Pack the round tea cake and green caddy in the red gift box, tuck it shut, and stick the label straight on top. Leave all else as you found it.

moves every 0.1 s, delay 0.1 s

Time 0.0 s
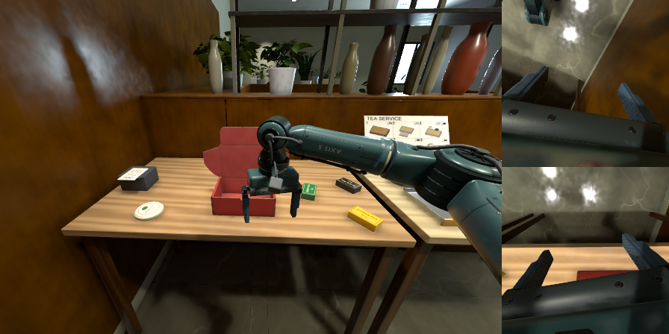C525 R513581352500600499401500483110e581535320 L387567261500600500402500483110e377533190 E490525

hold
E510510
E532534
E558562
E572578
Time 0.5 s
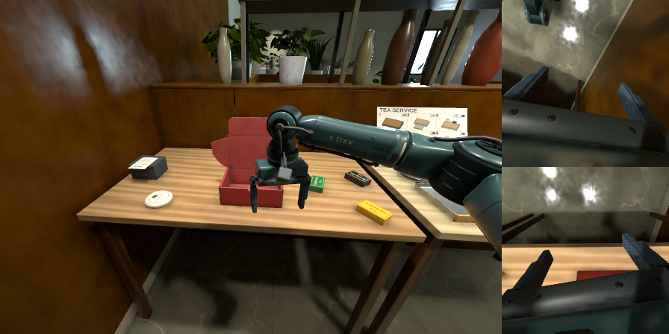C529 R522580351500600499400500490110e587534315 L389566269500600500401500490110e374532200 E494529

E566572
hold
hold
hold
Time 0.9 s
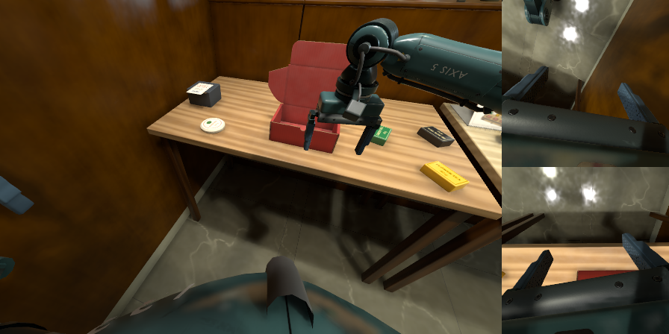C546 R551575344500600499401500516110e605529292 L402561299500600500401500516110e370527236 E509545

hold
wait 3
R500499500 L500499500
R500494500e500494500 L500494500e500494500
R500486500e500486500 L500486500e500485500
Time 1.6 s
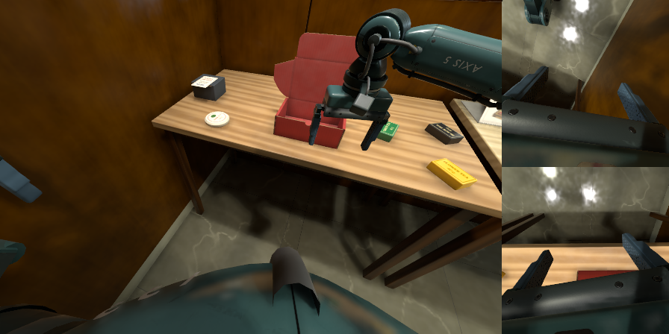C546 R552575343500600499401500517110e605529291 L403561300500600500401500516110e370527237 E509546

R500478500e500479500 L500479500e500479500
R500475500e499477500 L500475500e500479502
R500476500e499478500 L500476500e500481502
R500480500e500481500 L500480500e500483501
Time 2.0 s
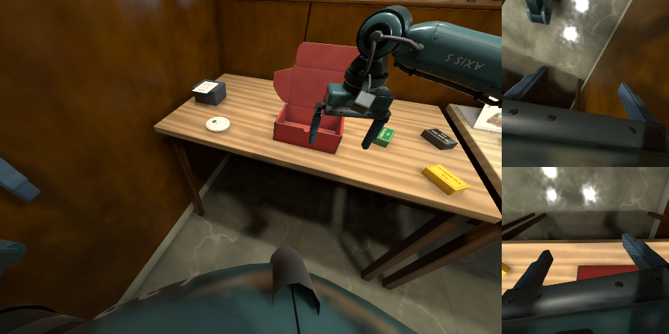C546 R552573344500600499401500517110e605527291 L403559300500600500401500516110e370526237 E509546

R500483500e500483500 L500483500e500483500
R500484500e500484500 L500484500e500483500
R500485500e500484500 L500485500e500483499
R500491500e501487500 L500491500e500483497
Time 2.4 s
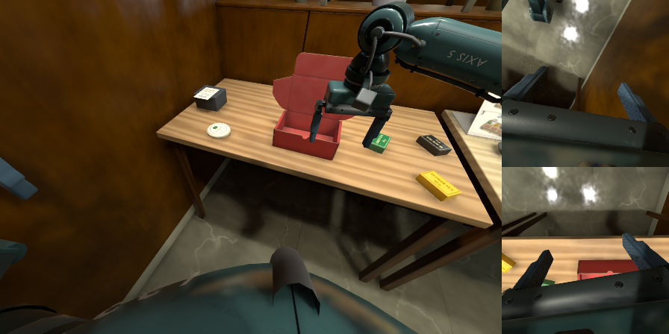C546 R552573343500600499401500517110e605528291 L403559300500600500401500516110e370527237 E509546

hold
hold
R500500500 L500500500
hold
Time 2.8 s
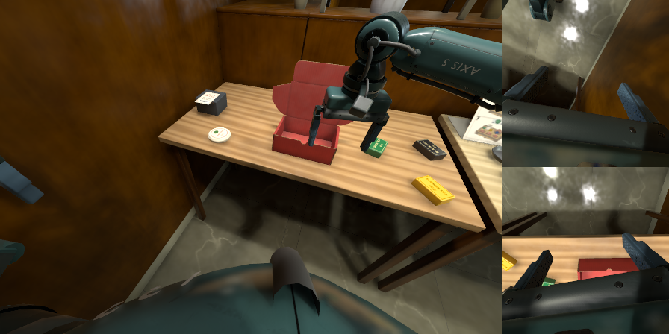C546 R552576343500600499401500517110e605529291 L403562300500600500401500516110e370527236 E509546

hold
B503499499
R500500500 B512495498
B524489495
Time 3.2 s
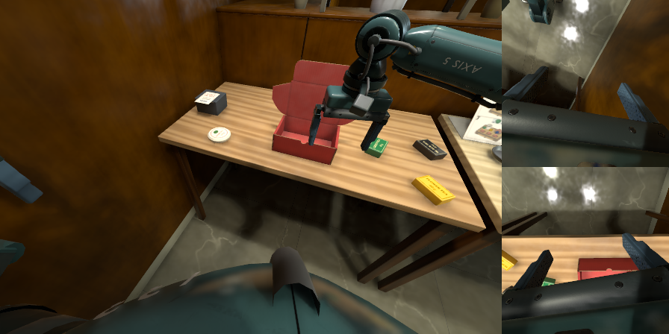C546 R552575344500600499401500517110e605529292 L403561300500600500401500516110e370527237 E509546

B535484493
B545480491
B552477490
B556475489
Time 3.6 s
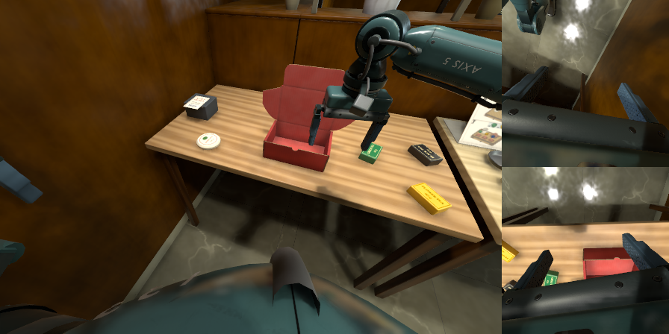C546 R552575344500600499401500517110e607529294 L403561300500600500401500516110e372527240 E509546

B558474488
B558474488
B554476489
B548478490
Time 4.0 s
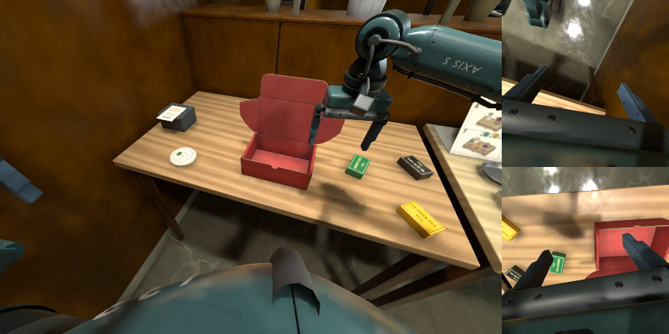C546 R552575343500600499401500517110e607529293 L403561300500600500401500516110e371527239 E509546

B540482492
B531486494
B519492496
B508497498
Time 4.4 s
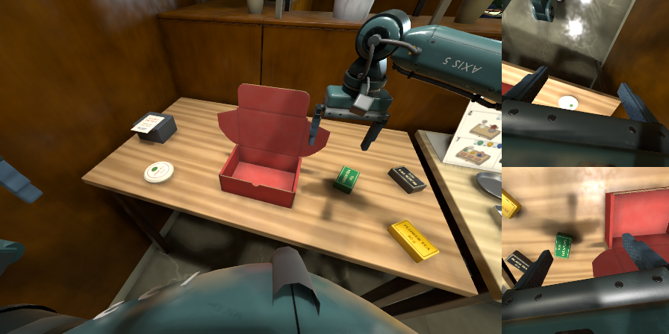C546 R552575343500600499401500517110e605529291 L402561300500600500401500516110e369527236 E509546

hold
hold
hold
hold
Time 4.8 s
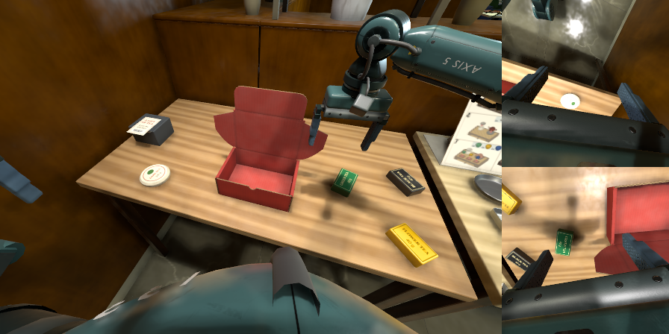C546 R552575343500600499401500517110e605529291 L403561300500600500401500516110e370527237 E509546

hold
hold
R489499501502503506472 L514503509502498493500
R476498501503506514500 L531506520505496485500
R461494501503511524500 L549505529507492476500
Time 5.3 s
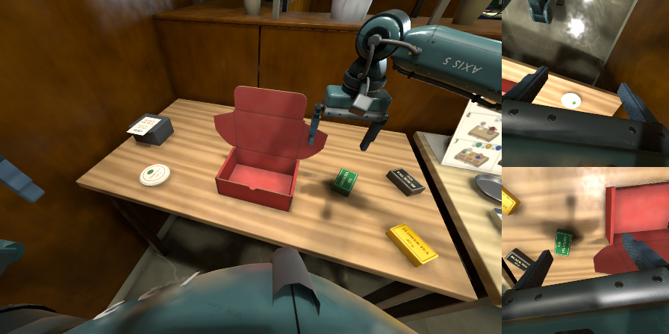C546 R549575344494600501402494520104e606531291 L407562303507600502401506515110e369529239 E509546

R450488501503516531500 L561501535507487468500
R448481501500519534500 L565494536503484464500
R451475500496521535500 L562486534500482463500
R456471501491522535500 L555479532495480463500
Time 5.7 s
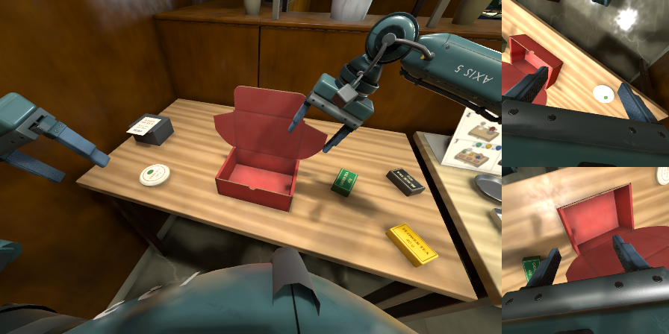C546 R531570344458590508418458538082e608536290 L428562315543589513410543501110e368531246 E509546

R462467502488523535500e504514496 L548474532492478462500
R469464505484523534500 L540471533488477462500e500508516
R475463508481523534500 L533469534484477463500e501508517
R482464512478523533500 L524468536481477463500e501508517
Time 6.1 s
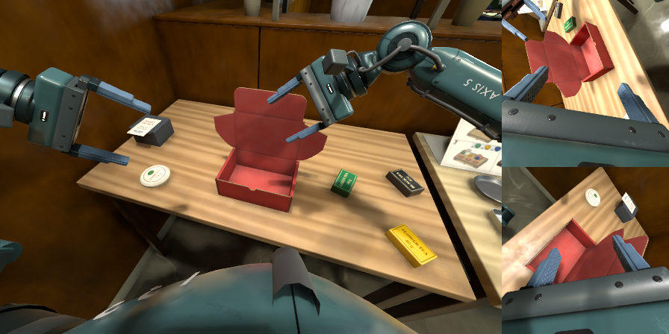C546 R514557345423562517464437569082e610544288 L449553329578557524450581471110e368535253 E509546

R489463515476523533500 L516469538479477463500
R496466518474522533500e505507494 L508471540476478463500
R502469522473522533500e506502494 L501475542474478463500
R508473526471521533500e506500494 L493480544473479464500
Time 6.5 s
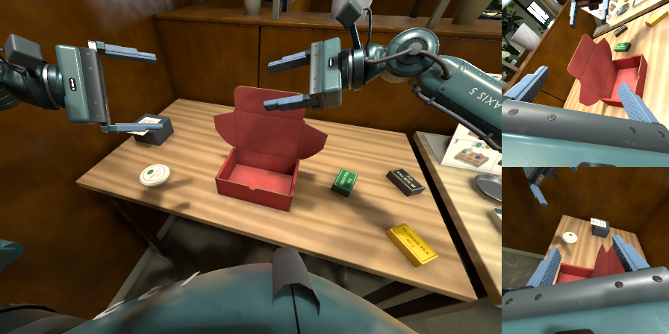C546 R509540353409524533525468591082e613548285 L457538348589517543518573434110e369538262 E509546

R514477528470520533500e507493494 L487485544471480463500
R520482530469520533500e507485494 L482491545470480463500
R522488530471519532500e508474495 L480498542472481466500
R517493522480513523500 L484501529480487476500
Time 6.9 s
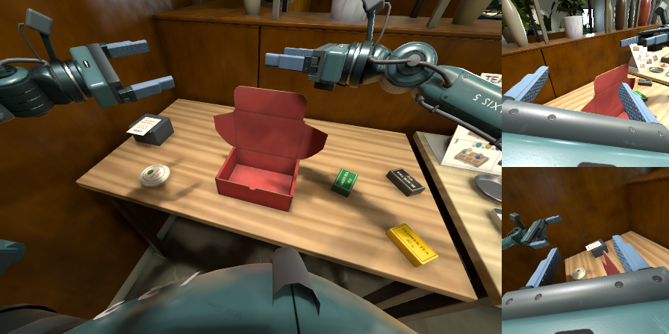C546 R515531364415503553552521583082e615545284 L452532364578496563562525425110e369540267 E509546

R511498512489507512500 L491502515489493486500
R508500507493505507500 L494501509494495492500
R507500506494504507500 L494502508494496493500
R506500506494504507500 L494503508494496493500
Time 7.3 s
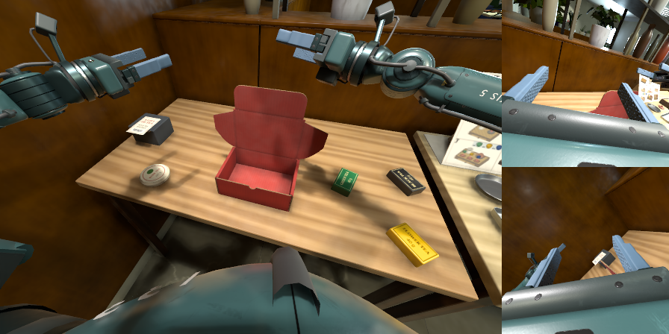C546 R521529371424496565554550567082e616536282 L447532373566492574574492433110e370541270 E509546

R506501507493504506500 L494503508494496493500
R506500506494504506500 L495503507494496493500
R506501506494503507500e501495500 L494503507495496492500e502513503
R506501507494503507500 L494503508495496492500e502514503
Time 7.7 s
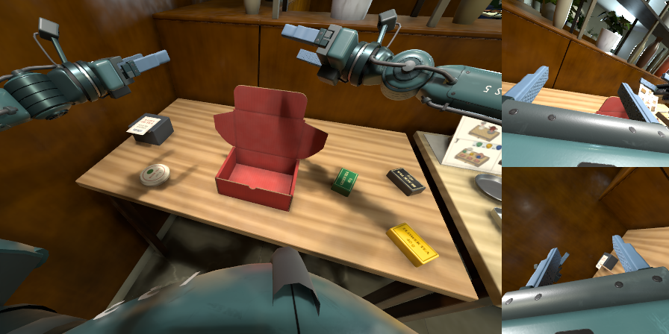C546 R524530374429494570552563558082e616532282 L445533377561492579576476439110e371543271 E509546

R508501508493505508500 L491505511492495490500e504525504
R516505513487509514500 L485509517487491483500e509542508
R524509520480512522500 L478517524480487475500e516559511
R531515524476515527500 L472525527476484470500e524564513
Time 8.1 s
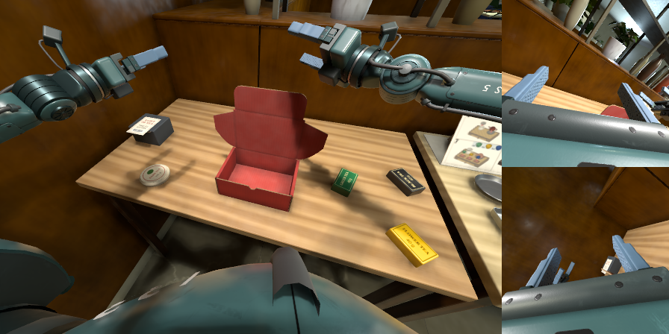C546 R528531377435494576546576546082e616528282 L442535381554492584575459448110e372553273 E509546

R535521524473518530500 L471528526474481466500e531562515
R539527523472520533500 L471536523473479464500e536556516
R540533520472521534500 L472541520473478464500e538546516
R540539516472522533500 L474545515473477464500
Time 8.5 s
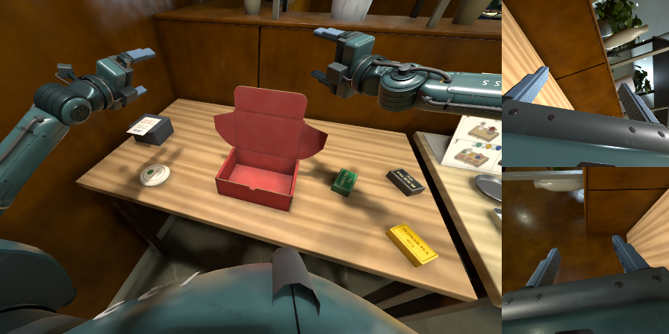C546 R543539387459502591512599503082e615524282 L429549392530507595551414491110e384579279 E509546

R539542511474524533500 L476547509473475465500
R537546505474525532500 L478550503474474467500
R535549501475525532500 L482551497475473468500
R532549496476526531500 L486552491475472469500
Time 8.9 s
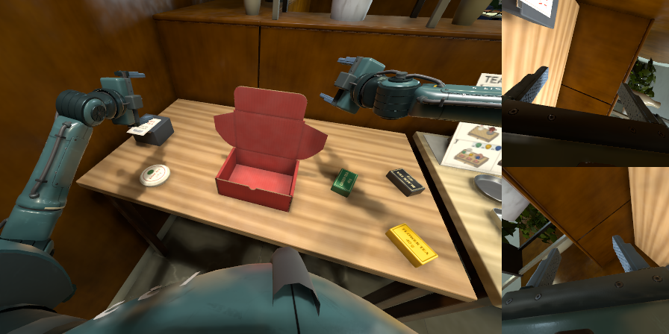C546 R562560392489530595453582469082e614526283 L417573397505540592488409540110e402593286 E509546

R530551490476528529500 L490551485474471470500
R526550485476529528500e497507504 L493549480474470472500e527511511
R522550480477530527500e497506504 L497547475475469474500
R520549475477531525500 L501544471474468476500
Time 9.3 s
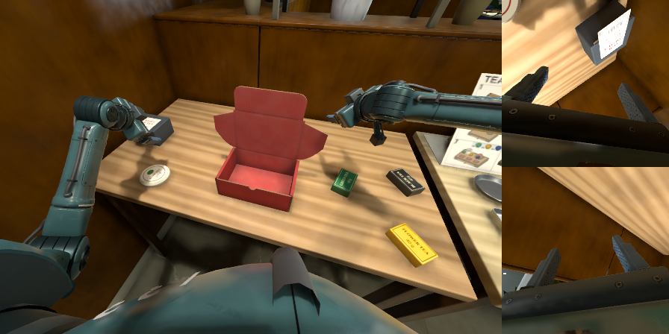C546 R573579388505556583416547474082e614529284 L414592391496568573439440552110e410597289 E509546

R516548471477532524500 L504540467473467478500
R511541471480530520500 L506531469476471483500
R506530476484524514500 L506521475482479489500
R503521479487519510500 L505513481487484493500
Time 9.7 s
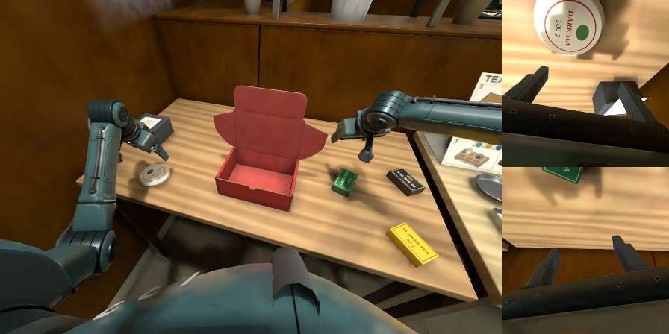C546 R580600374514584552401509513082e613535286 L415610377496593538405485527110e421600293 E509546

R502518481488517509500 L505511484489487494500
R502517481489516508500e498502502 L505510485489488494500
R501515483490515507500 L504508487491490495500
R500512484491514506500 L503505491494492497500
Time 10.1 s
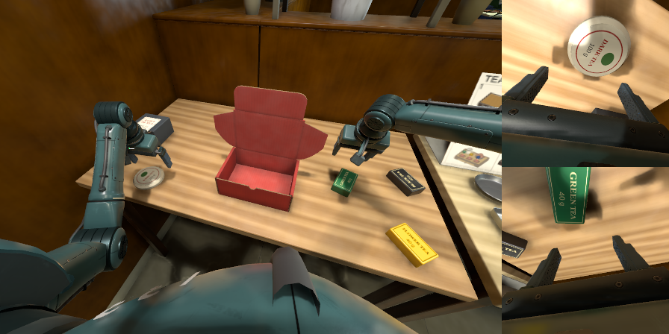C546 R581608366514593533407501537082e612536286 L418615370500598521400498509110e424600294 E509546

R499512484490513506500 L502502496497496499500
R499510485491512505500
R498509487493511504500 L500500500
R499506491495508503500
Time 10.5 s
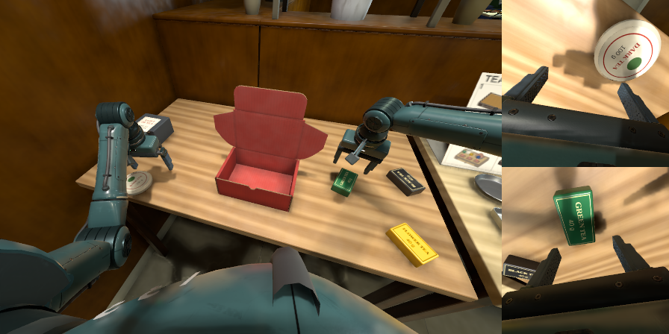C546 R581612360512597519415500553082e611538287 L418616368500598517400500504110e425600294 E509546

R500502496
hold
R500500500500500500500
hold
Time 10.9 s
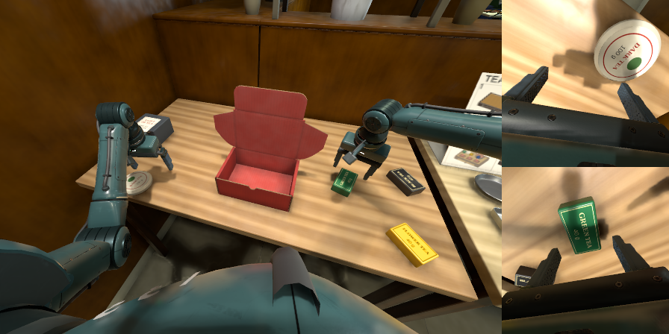C546 R580613358510598514419500559082e611539287 L418616368500598518400500504110e425600294 E509546

R500504499500500500485 L495500497
R499512497 L485499492
R499519496 L474497485e477499488
R500524498 L465496480499500499500e465496482
R500523500 L468504482e469498480
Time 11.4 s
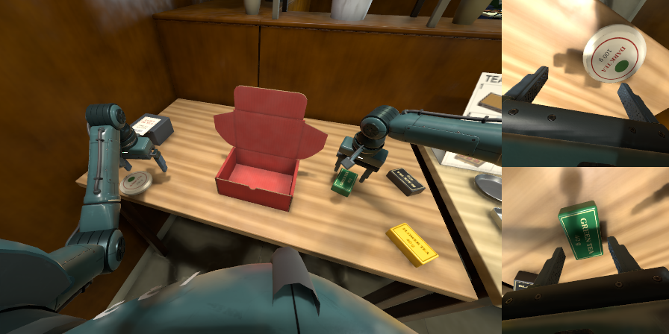C546 R580619356510598514419500559067e611542287 L410615364500598518400500504110e416600289 E509546

R500518500 L483521490
R500510500 L497530497
R500503500 L501524500
R500500500500500500486 L500513500500500500485
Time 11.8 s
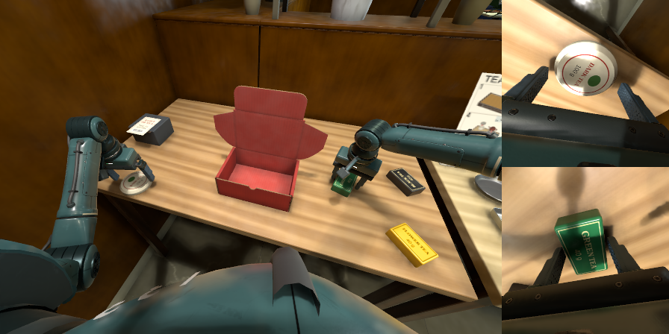C546 R580626356510598514419500559067e610545288 L404622360501599517400501504110e413602284 E509546

L500506500
R500500500
L500501500
hold
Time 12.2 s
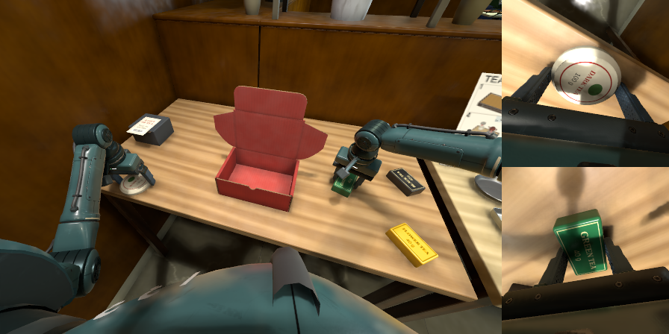C546 R580626356510598514419500559056e610545288 L404625360501599517400501504099e413603283 E509546

R500501500500500500497
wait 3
R500489500500500500492 L500486500500500500492
R499477498 L499470497
R495465490500498500500e509480492 L495461482501498501500e473488493
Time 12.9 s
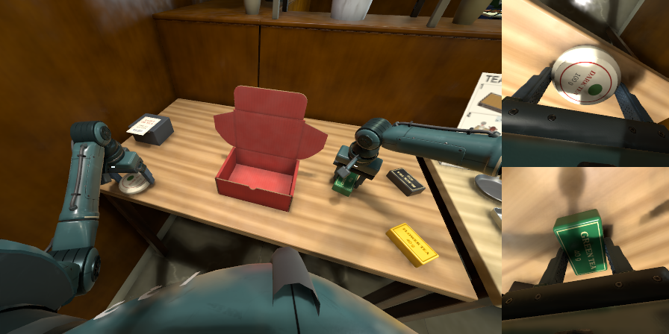C546 R580623356511598514419500559056e610544288 L404622360501599517400501504098e413602283 E509546

R490463477500495500500e513478487 L492463463500496500500e448481470
R483472464500492500500e516483482 L490473447500495500500e443479453
R476485457500489500500e515490483 L490481438499495500500e455482444
R468488461499488500500e507492491 L491485435499495500500e467485440
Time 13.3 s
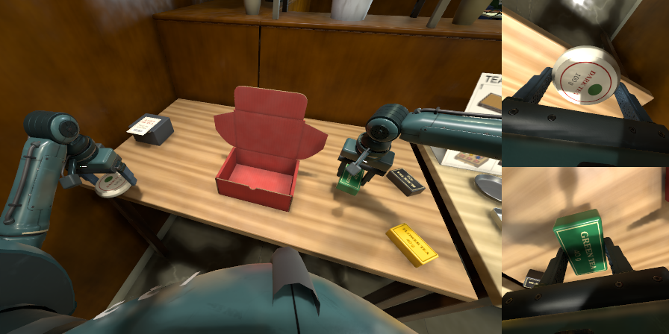C546 R575610345509598515414500551056e616536282 L401608343499598518400500499097e396596273 E509546

R460483470499487500500e498490502 L494485436499493499500e476485441
R457480483500488500500e488490512 L508485443499491500500e482484450
R460481495500490500500e483490517 L525485454499490500500e483479465
R470486500499493501500 L543490480500491500500e475465495
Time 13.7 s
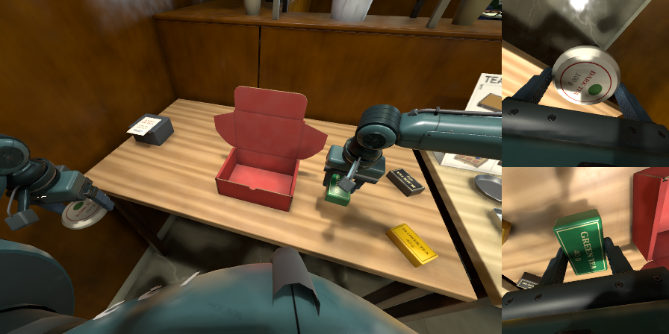C546 R558603334506598517406500535056e616533282 L402602318498598518401500488097e386590249 E509546

R481491501499496501500 L553495505500493500500e469452528
R491496501500498500500 L546499514500495500500e477456541
L534500514500496499500e488468537
L527500513500497498500e495476534
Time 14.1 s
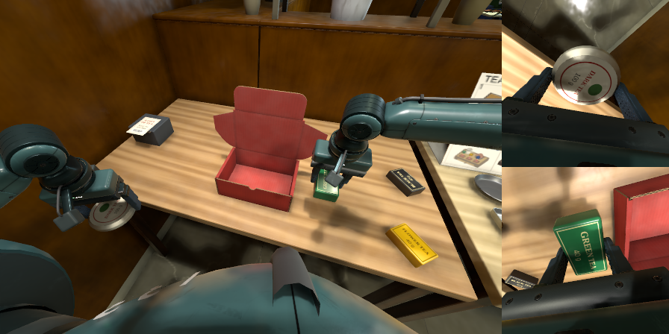C546 R551600335505599516404500530056e611530287 L421600318495598517402499478097e375573256 E509546

L525500514500498499500e500483534
L527501515500497499500e508499535
L532500518501497499500
L536500520501497500500
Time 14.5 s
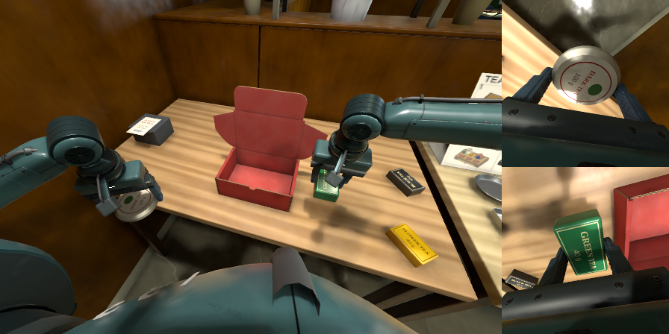C546 R551600335505599516405500530056e611530287 L434601325496599516404500473097e378570275 E509546

L540500521501497500500e537527545
L548500525500496500500e538510551
L555500529500495500500e541496555
L558500531501494500500e543487553
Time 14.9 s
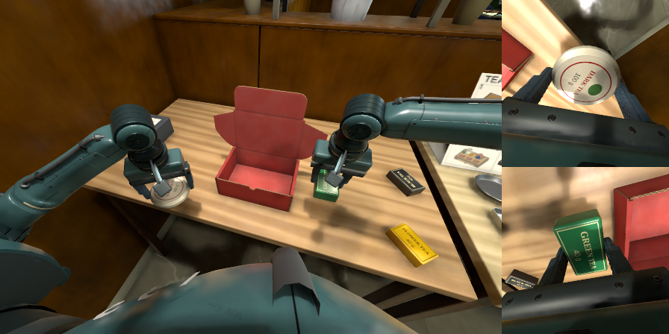C546 R551600335505599516405500530056e611530287 L454601336494599515406500467097e396576297 E509546

L558501530501494500500e543480548
L558501530501495499500e545474544
L558501530501495499500e544471538
R500499500 L555501529501495499500e547471532
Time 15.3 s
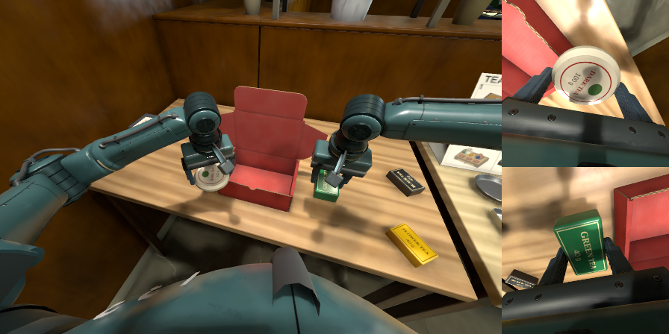C546 R551600335505599516405500530056e611530287 L479602349492599515409499459097e415566316 E509546

L550501527501495499500e546482522
L538500520500496499500
L524501512500498499500
L510501505
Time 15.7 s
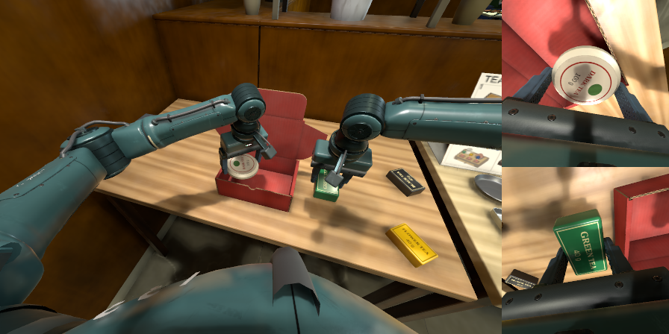C546 R551600335505599516405500530056e610530287 L495602357491599515411499454097e430561323 E509546

L503500501
hold
hold
L502502513500499500500
L503507525
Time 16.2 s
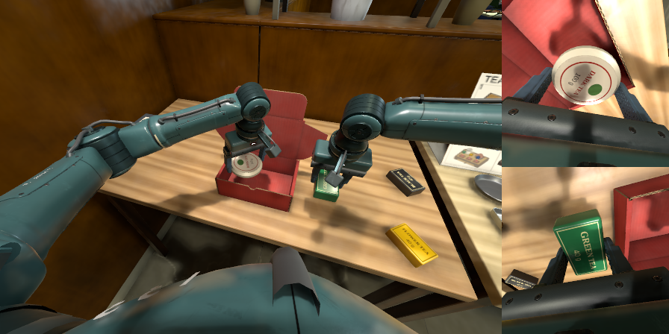C546 R551600335505599516405500530056e611530287 L497602358492599515411500454097e433561323 E509546

L503523519
L501538506
L500544500
L500541499
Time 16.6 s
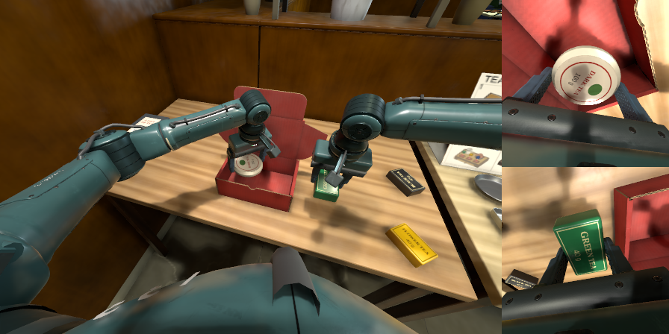C546 R551600335505599516405500530056e611530287 L497614365492598515412500453097e436566322 E509546

L500530499
L500518500500500500510e500505498
L500507500500500499508
hold
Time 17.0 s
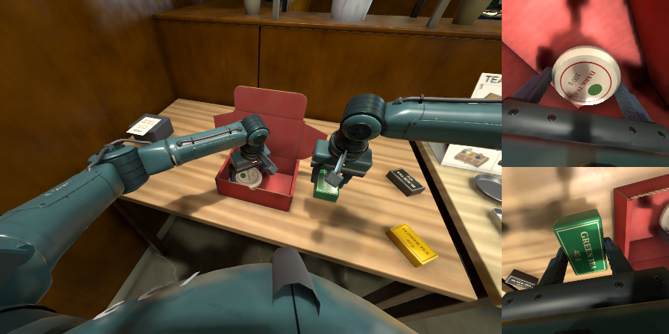C546 R551599335505599516405500530056e611530287 L497625365492598515412500453099e436570321 E509546

L500500500
hold
hold
hold
L500486500
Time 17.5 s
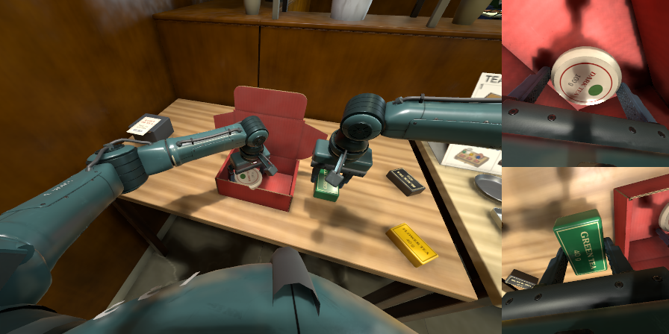C546 R551599335505599516405500530056e611530287 L497625365492599515412501453105e436570321 E509546

R498499501 L500470500
R488492504 L499454501
R474484509 L498445499500501501492
R458481515 L491442496500508501500e490472507
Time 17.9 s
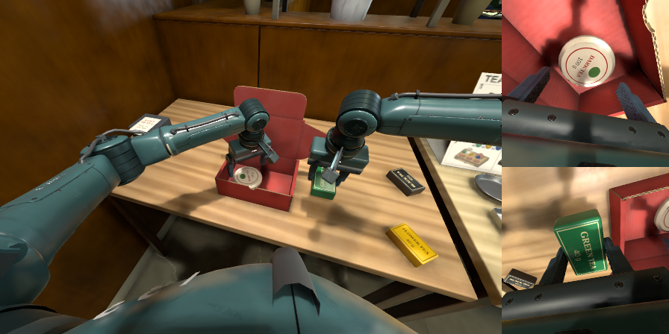C546 R547597336505599516405500530056e609530288 L497610365493598516412501453105e435565322 E509546

R448484518 L482445491499516500500e475466504
R445498519 L470452486498526500492e461467498
R449512518 L463458481498534501500e454475491
R462517513 L460462479499539501492e450474485
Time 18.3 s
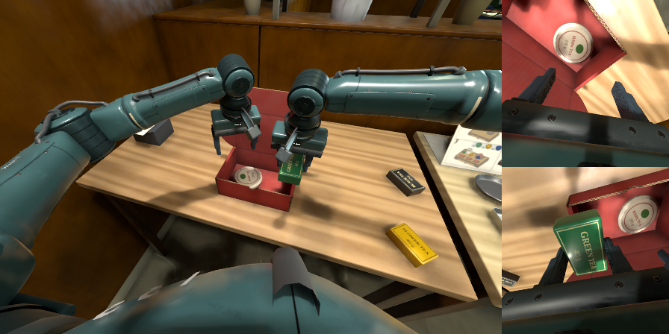C546 R526594344506599516405501530056e592527300 L488588360497599517402500481089e425552324 E509546

R477513508 L460462479498540501500e451473481
R490506504 L462463482498542501492e459478480
R497502501500500501500 L466467489498544500500
R500500500 L474474500497544500492
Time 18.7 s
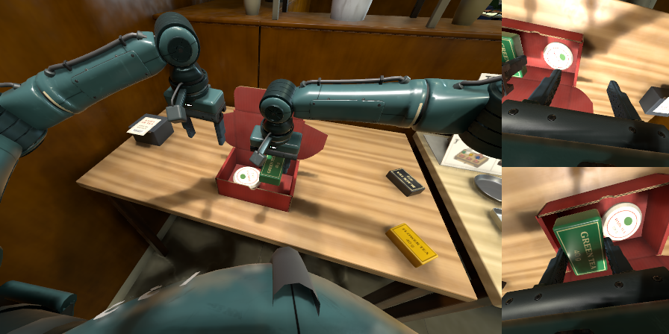C546 R517598347505598516405500530056e580531304 L470570351507599515412499548073e402541314 E509546

L484482511497544501500
L495492525498545501492
L505500536499544500500
L513508546499543500492
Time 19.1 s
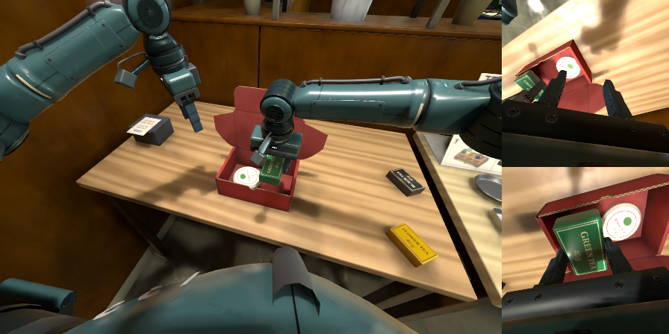C546 R517598347505599516405500530056e581531304 L467565361514599506460500592057e405540316 E509546

L519513551499541501500
L520515550499537501492
L518514546500532500500
L513511535501524500492
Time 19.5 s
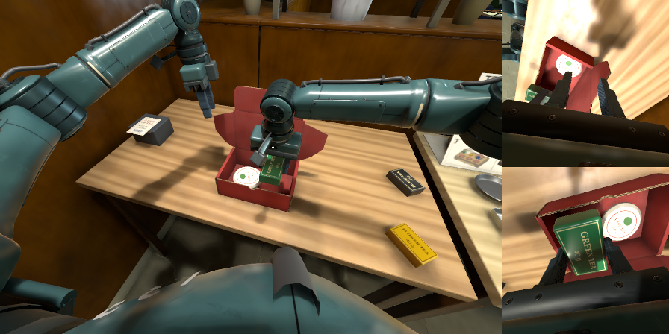C546 R517598347505599516405500530056e581531304 L474571382514599497514501599041e425539325 E509546

L510507523501516500500
L505504513501509500497
hold
hold
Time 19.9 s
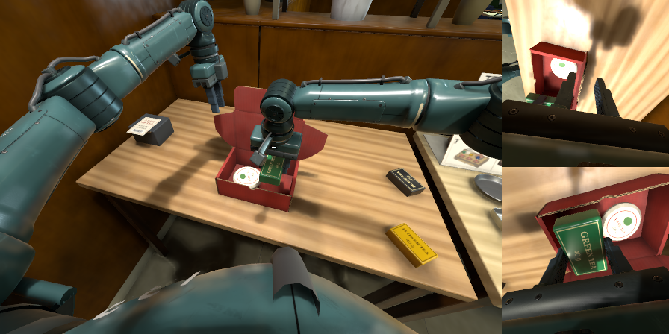C546 R517598347505599516405500530056e581531304 L476573388514599495530500596030e435537327 E509546

hold
R506509505
R511520510
R509533508
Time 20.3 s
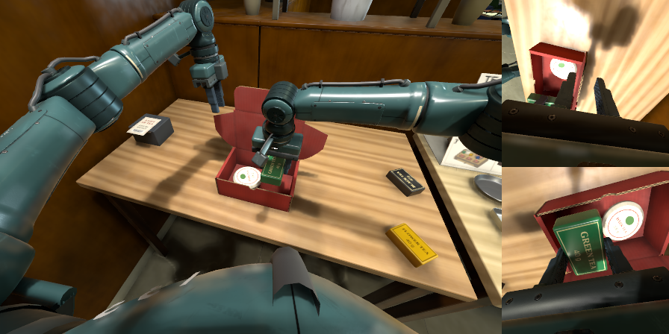C546 R519601348505599516405500530056e581532304 L477573388514599496529500596030e435537327 E509546

R503540504e497519502
R500544500e494519503
R500540500 Le499495500
R499530500
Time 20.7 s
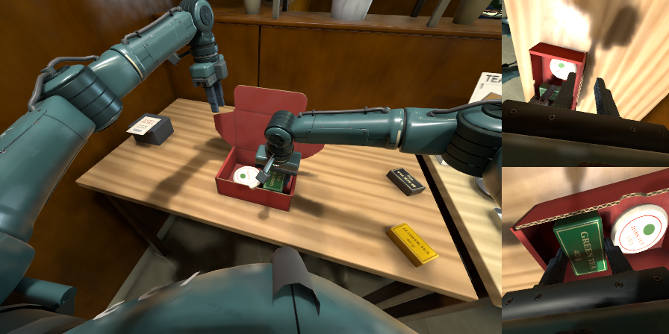C546 R521620350505599516405500530056e580542305 L477572388514599496529500596030e435536326 E509546

R500517500501500500510
R500508500501500500508
R500502500500500500500
hold
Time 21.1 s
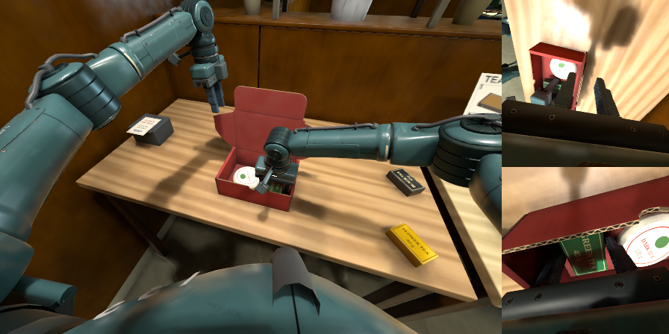C546 R520625350505598517405500530064e579545305 L477573388514599496529500596030e434536326 E509546

hold
hold
R500486500 L502503497
R500470500 L504506493501500500500
R500454500 L504506492
